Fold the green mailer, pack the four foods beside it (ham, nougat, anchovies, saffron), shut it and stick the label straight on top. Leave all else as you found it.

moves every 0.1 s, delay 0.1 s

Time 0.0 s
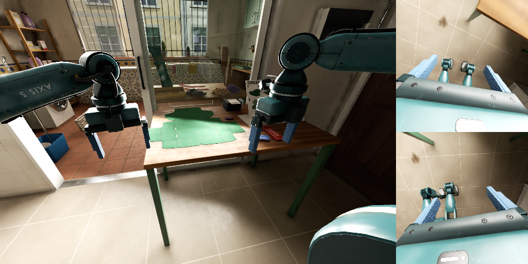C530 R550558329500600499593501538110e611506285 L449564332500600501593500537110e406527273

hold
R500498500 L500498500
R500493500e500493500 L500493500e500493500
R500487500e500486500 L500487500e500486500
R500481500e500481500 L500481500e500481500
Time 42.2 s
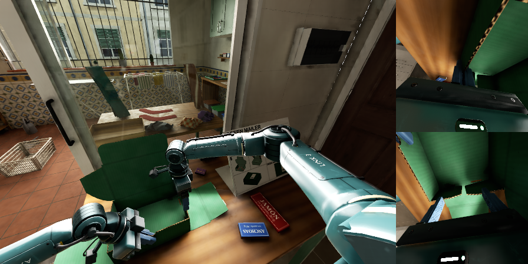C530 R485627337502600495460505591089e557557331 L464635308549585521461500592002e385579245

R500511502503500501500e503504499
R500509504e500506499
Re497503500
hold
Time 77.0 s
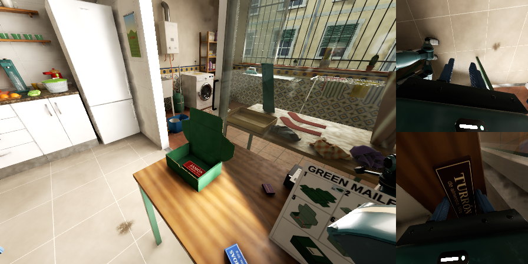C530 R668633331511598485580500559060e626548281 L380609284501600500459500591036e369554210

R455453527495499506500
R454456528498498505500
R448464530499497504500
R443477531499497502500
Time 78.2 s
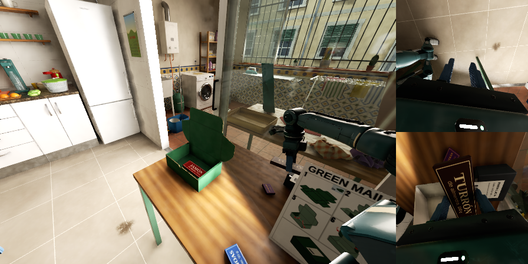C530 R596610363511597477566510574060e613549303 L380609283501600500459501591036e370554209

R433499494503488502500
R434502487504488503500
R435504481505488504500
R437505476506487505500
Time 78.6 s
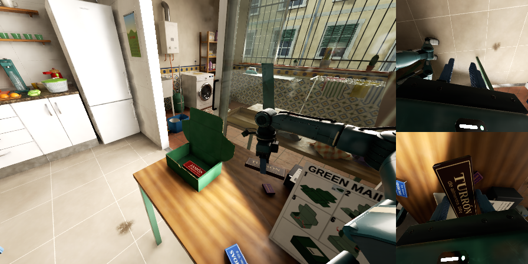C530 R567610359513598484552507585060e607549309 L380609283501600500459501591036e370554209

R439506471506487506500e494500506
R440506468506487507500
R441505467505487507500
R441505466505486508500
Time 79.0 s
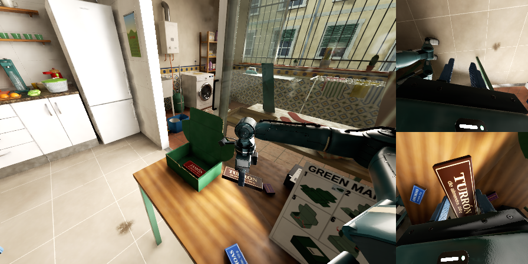C530 R541612347506600495534502594060e604549312 L380609284501600500459501591036e370554210

R444504468505487508500
R465502479503492505500
R488501492
hold
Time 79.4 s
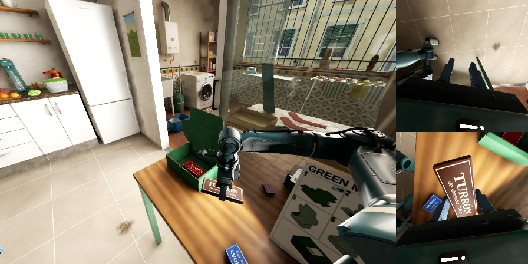C530 R523614336498600501520499598060e597552318 L380609284501600500459501591036e370554210

hold
hold
hold
B501501499
B502503495
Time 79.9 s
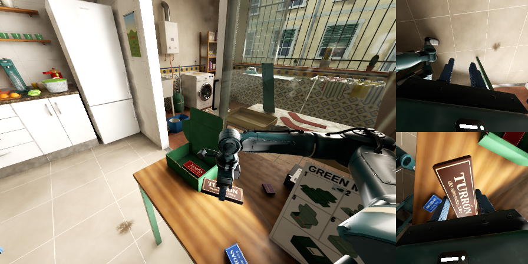C530 R523614336498600501520500598060e597552318 L380609284501600500459500591036e370554209

B505506488
B507510482
B510513476
B513517470
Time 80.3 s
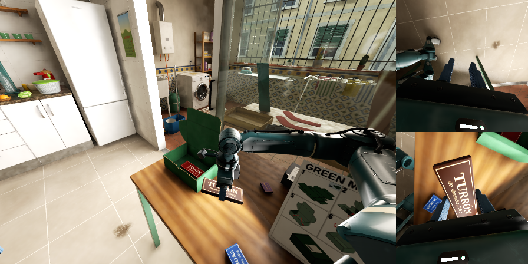C530 R523614336498600501520500598060e597552318 L380609283501600500459500591036e370554208

B516520464
B518522459
B520524454
B522527449
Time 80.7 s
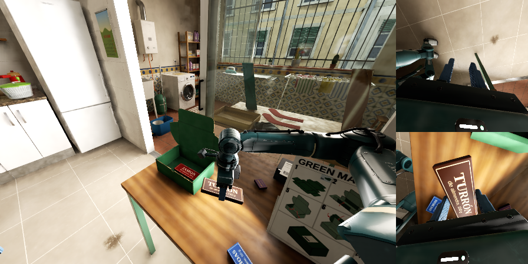C530 R523614336498600501520500598060e597552319 L380609284501600500459501591036e371554207

B524530444
B525532441
B527533438
B528534435
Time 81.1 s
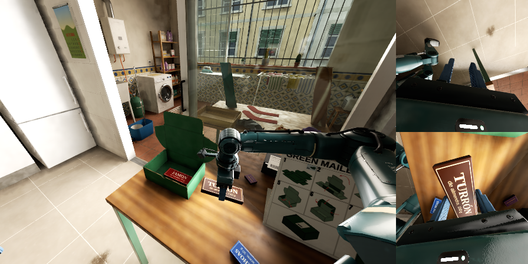C530 R523614336498600501520500598060e597552319 L380609284501600500459501591036e372554206

B530536432
B531537430
B531537429
B531537429
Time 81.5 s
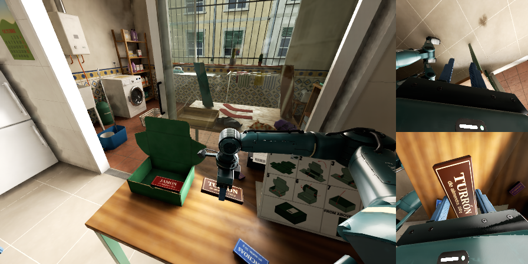C530 R523614336498600501520500598060e597552319 L380609284501600500459501591036e373554206

B532538429
B532538429
B531537429
B530536431
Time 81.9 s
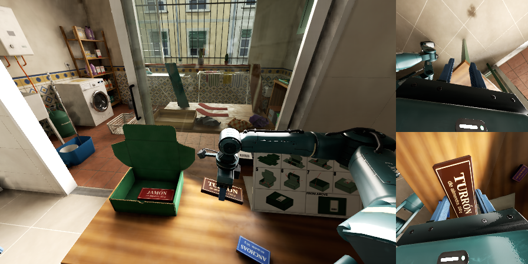C530 R523614336498600501520500598060e597552319 L380609284501600500459501591036e373554205

B529535433
B528534436
B527532440
B525530443
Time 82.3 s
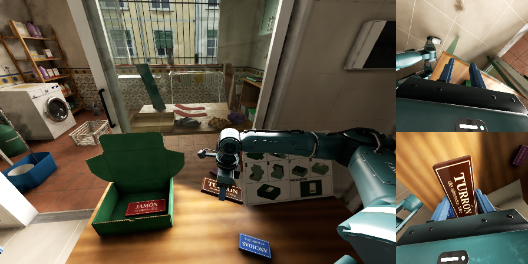C530 R523614336498600501520500598060e597552319 L380609284501600500459501591036e372554206

B523528446
B521526451
B519524456
B516521461
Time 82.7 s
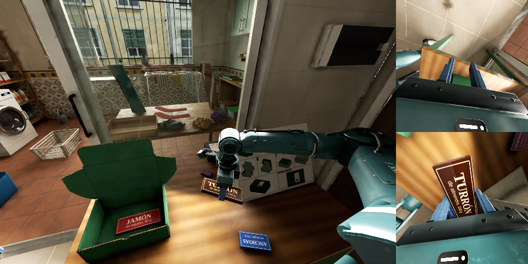C530 R523614336498600501520500598060e597552319 L380609284501600500459501591036e371554207

B514518467
B511515473
B509512479
B506509484
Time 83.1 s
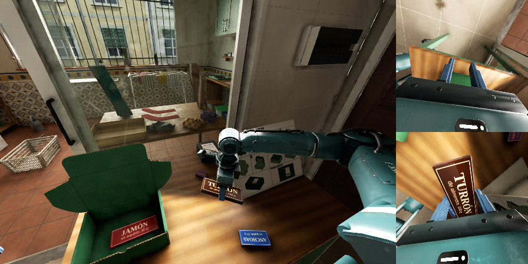C530 R523614336498600501520500598060e597552318 L380609283501600500459501591036e371554208

B504505491
hold
hold
hold
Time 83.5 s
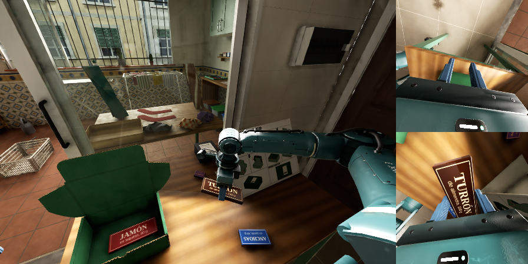C530 R523614336498600501520500598060e597552317 L380609283501600500459501591036e370554210

hold
hold
R473498492500494498500
R446497484501488497500
R433496481501485496500
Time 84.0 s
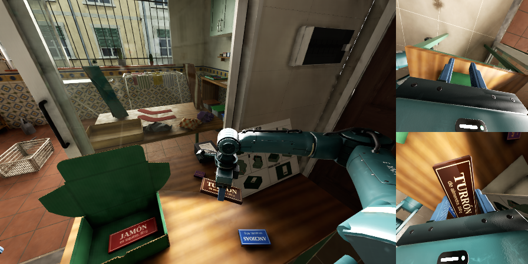C530 R519614335499600500517500599060e593553320 L380609284500600500459500591036e369554210

R434496481501485496500e429501524
R435497479502486496500e426498517
R436498478503487496500e425498509
R435497478503487496500e427496502
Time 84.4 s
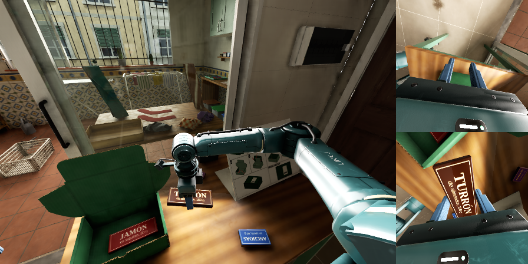C530 R491613326505600503495498600060e563554330 L380609284501600500459500591036e370554210

R435497478503487496500
R434498476504487496500
R434502476504487496500
R437520480503488497500
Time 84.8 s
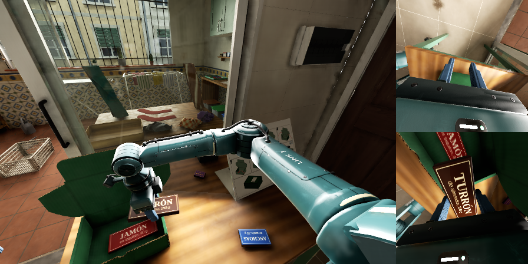C530 R464612316511599509476494597060e531552328 L380609283501600500459501591036e370554209

R447540487502489498500
R473557504500491498500e472526478
R499563518498494499500e496529491
R509551517e504525497
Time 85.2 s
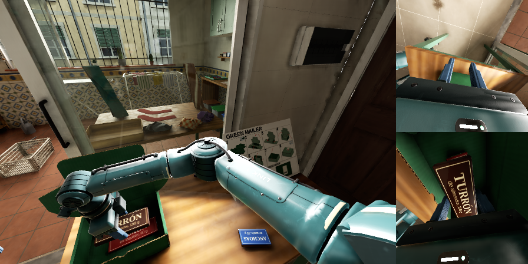C530 R443626311514598513461494592060e508559316 L380609284501600500459500591036e370554210

R505532506e503516497
R501514500
hold
hold
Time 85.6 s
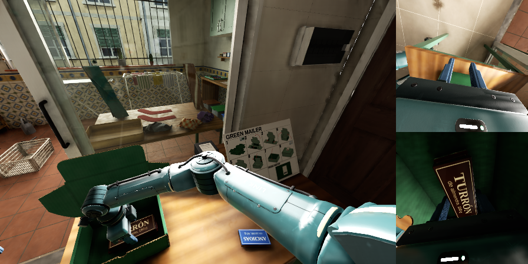C530 R444642314514598512459495591060e509567314 L380609284501600500459500591036e370554210

hold
R501500500
hold
R500500500500500500516
R500500500
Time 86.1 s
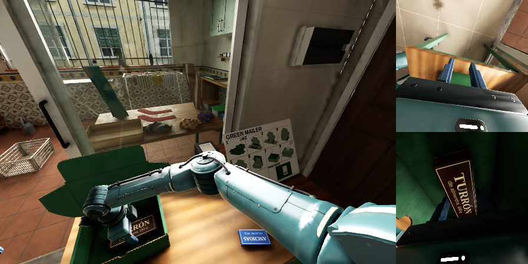C530 R445642314514598512459495591060e509567315 L380609284501600500459501591036e370554210

hold
hold
hold
hold
R504485501501500501500
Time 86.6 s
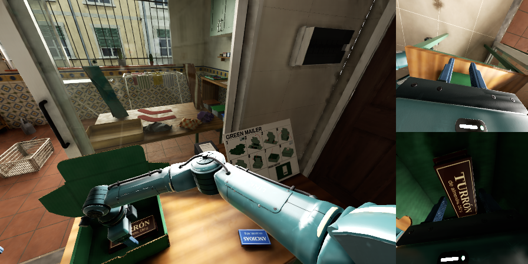C530 R445642314514598512459495591076e509567315 L380609284501600500459500591036e370554210

R511458503504499502500
R525445507504499503500
R545451512501501503500e552470531
R561467512497504503500e566479529
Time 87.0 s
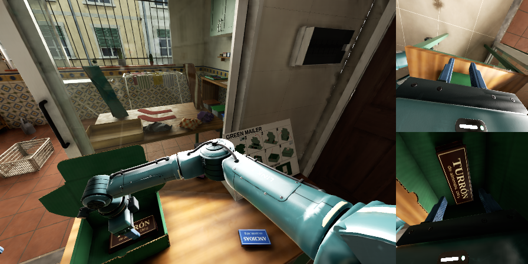C530 R450628316511598516458490590076e517560321 L380609284501600500459500591036e370554210

R569481507494506501500e572488522
R572495501492507500496
R572506497492508501500
R571513495493508501500
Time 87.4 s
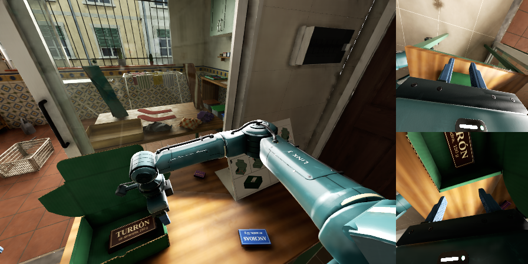C530 R477618320508599509465494593072e546553331 L380609283501600500459501591036e370554210

R570515493494508501500
R569515492496509502500
R569515491497510502500e574498474
R569515490498510502500
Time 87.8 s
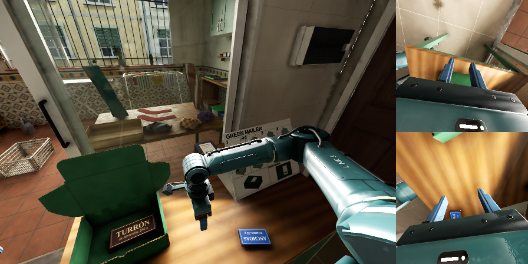C530 R507623317505600501477500597072e578556327 L380609284501600500459500591036e370554209

R568514490499510502500
R568514488500510502500
R567514487501511503500
R552510490501509502500
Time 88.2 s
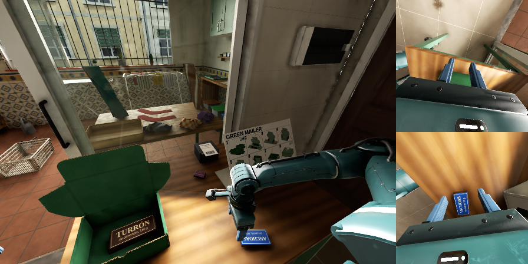C530 R536630313502600499492501600072e607554309 L380609283501600500459501591036e370554209

R526504495
hold
hold
hold
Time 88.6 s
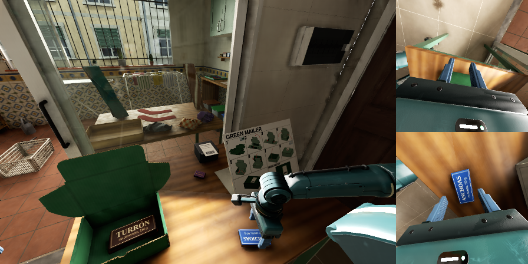C530 R550632311500600500500500600072e619551295 L380609283501600500459501591036e370554209

R505520502
R509538505
R508538504
R503526501
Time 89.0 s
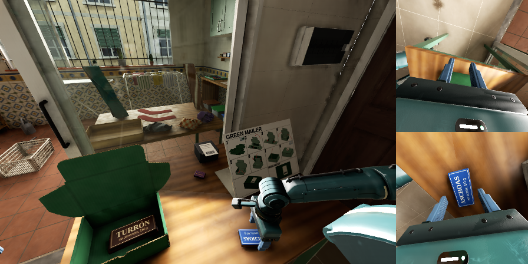C530 R552640312500600500500500600072e618553296 L380609284501600500459500591036e370554210

R500514499
hold
R500501500500501500470
hold
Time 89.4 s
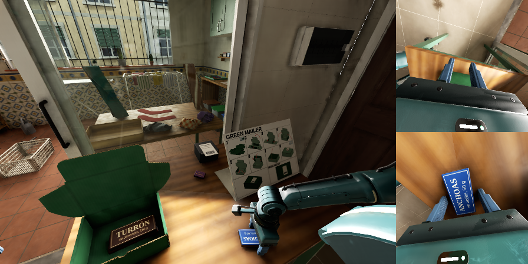C530 R552647312500600500500500600072e616555298 L380609284501600500459500591036e370554210

hold
R500501502501500500500
hold
hold
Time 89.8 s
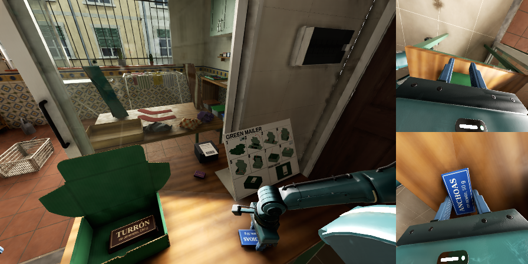C530 R552647312500600499500501600047e616555298 L380609284501600500459500591036e370554210

R500498501
R500481501
R500466500
R500473499
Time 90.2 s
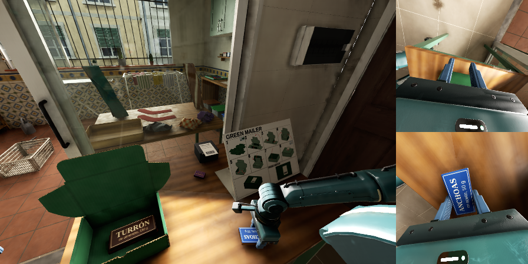C530 R552642312500600500500500600047e617554297 L380609283501600500459501591036e370554209

hold
R500499500
hold
R496498501500499500500
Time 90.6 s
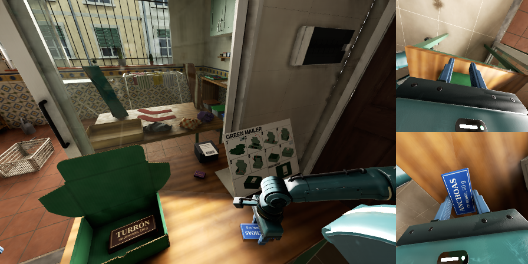C530 R552637312500600500500500600047e619552294 L380609283501600500459501591036e370554209

R475488504499495501500
R452479507497491502500e470505539
R440476507497489501500
R438478507497489501500
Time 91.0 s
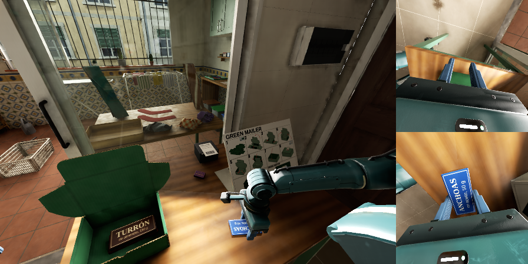C530 R539632314499600498491502600047e613554302 L380609284501600500459500591036e370554210

R438481505498489502500
R438481504498490502500
R437481503499491501500e441497533
R437482501500491501500e438496527
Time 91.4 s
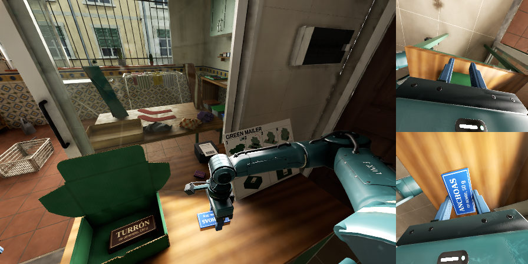C530 R512623316498600494476506597047e591556321 L380609284501600500459500591036e370554210

R437483499501492500500e435496521
R437485498502494500500e435495515
R436488496503495499500e433495509
R436492494503495498500e430496502
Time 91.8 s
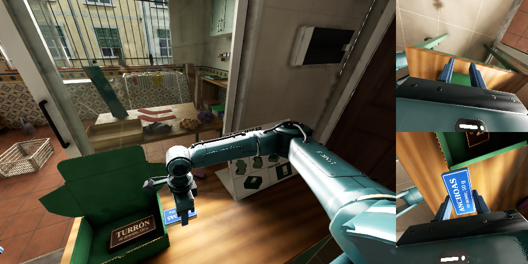C530 R486617315499600495466504594047e563554330 L380609283501600500459501591036e370554210

R435498493503496498500
R435505493503497499500
R438517494503498500500
R442530497503498502500
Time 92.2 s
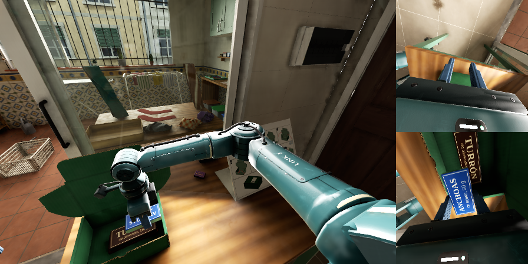C530 R458617312503600499460502592047e533553329 L380609284501600500459500591036e370554210

R452543502
R463549506500500502500e468524477
R481541505500500502500
R497527503
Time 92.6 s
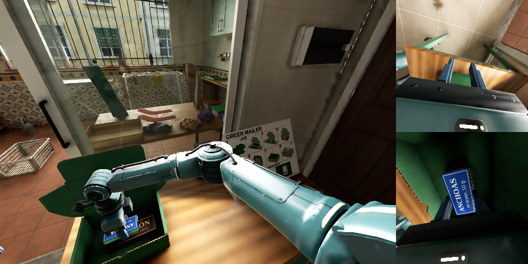C530 R439634312501600499460501592047e513562318 L380609284501600500459501591036e370554210

R503514501
hold
hold
hold
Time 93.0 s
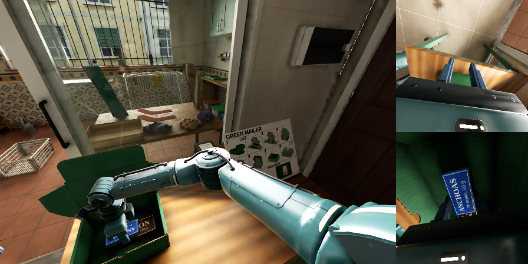C530 R439639312500600500459500591047e512566317 L380609284501600500459500591036e370554210

R501500501500500500517
hold
hold
hold
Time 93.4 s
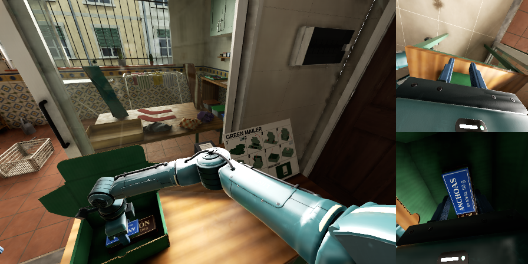C530 R439639312500600500459500591061e512566317 L380609284501600500459501591036e370554210

R501496500501500500500
R509473502505497501500
R520451505509494501500
R538451514511491501500e537465525
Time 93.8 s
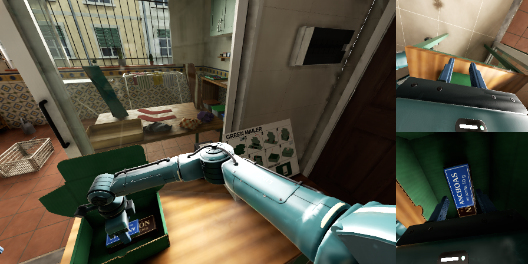C530 R442632313499600505457495590064e514563319 L380609283501600500459501591036e370554209

R555465523510489500500e554469526
R563477529508488499500e562476522
R564486530506487498515e564483515
R564497531505486498500e567488509
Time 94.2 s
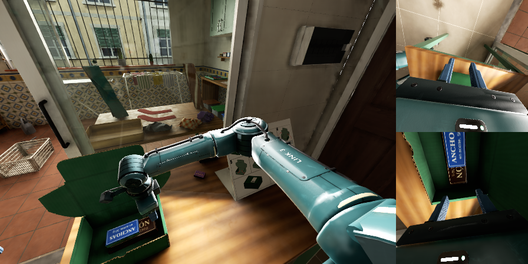C530 R464618323496598518443483580064e535550329 L380609283501600500459501591036e370554209

R563507533504485498500
R560513538503485497500
R554513543502485496500
R544516551500485494500
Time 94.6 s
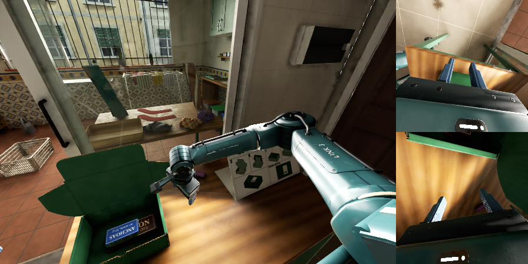C530 R490620338494597523427480565079e563547331 L380608284501600500459500591036e369553209

R532516560500485492500
R517516565500486490500e487501503
R506514568500487488500
R503512569501487488500
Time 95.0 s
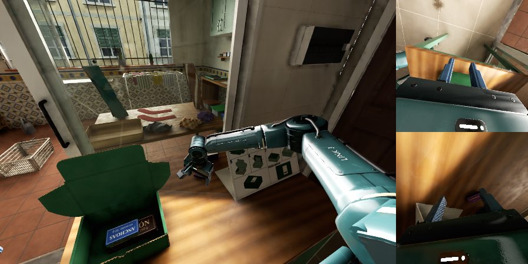C530 R501628364501597522413490548079e570549329 L380609284501600500459500591036e369554209

R505511563501488490500
R504505539501493494500
R501501514
hold
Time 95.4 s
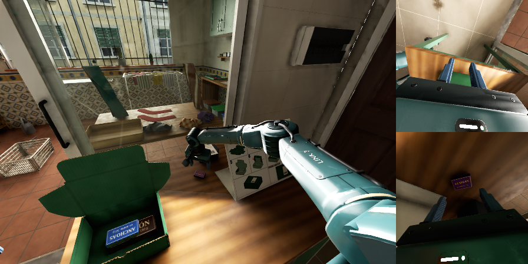C530 R503632385509597523406500535079e556553331 L380609283501600500459501591036e370554209

hold
hold
hold
R498520500500499500500
R497539500
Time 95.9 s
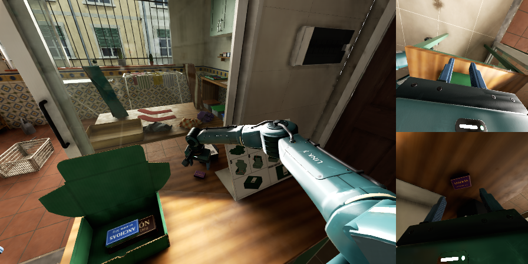C530 R503632385509597524407500535079e556553331 L380609284501600500459500591036e370554210

R498541499500499500500
R499527500e491512498
R499513500
hold
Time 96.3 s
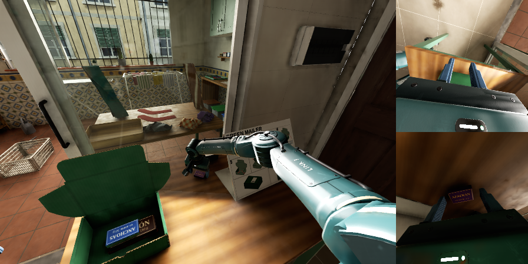C530 R502646385509597524406500534079e551561330 L380609283501600500459501591036e370554209

hold
R500500499500500500470
hold
hold
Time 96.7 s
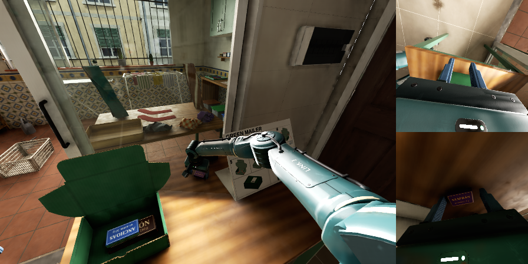C530 R502647385509597524406500534079e551561330 L380609284501600500459500591036e370554210

hold
hold
hold
R500497500
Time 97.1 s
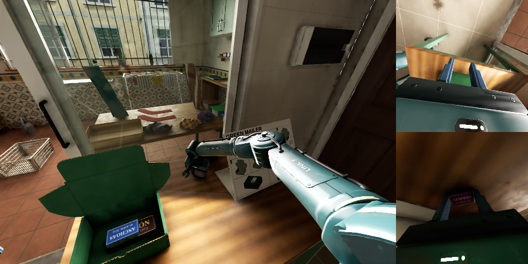C530 R502647385509597524406500534054e551561330 L380609284501600500459500591036e370554210

R500481500500500500495
R500466500
R500473500
R500490500
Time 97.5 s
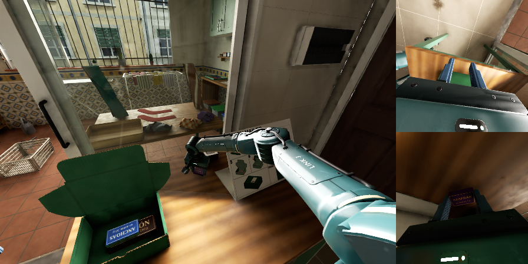C530 R502640385509597525406500534054e554557331 L380609283501600500459501591036e370554210

hold
hold
hold
hold
R500490476500505502500
